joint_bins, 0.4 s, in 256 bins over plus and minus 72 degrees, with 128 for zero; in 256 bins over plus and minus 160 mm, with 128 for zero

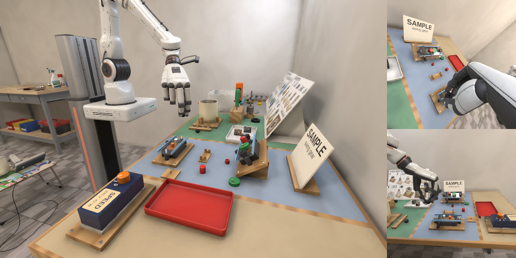R joints 5 -1 136 -67 41 88, 492 -134 157, -1 1 -100, 50 -86 -1, 16, tips 22 45 177, 34 82 178, 8 83 178, -14 59 83, -30 58 75. Torso joints 559. Base. Camera 774 -805 340, -31 89 -34, 95 32 -3

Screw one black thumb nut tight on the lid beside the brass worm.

132 143 128 111 123 156 2 128 129 128 128 127 128 128 128 128 128 128 127 127 128 127 128 128 128 128
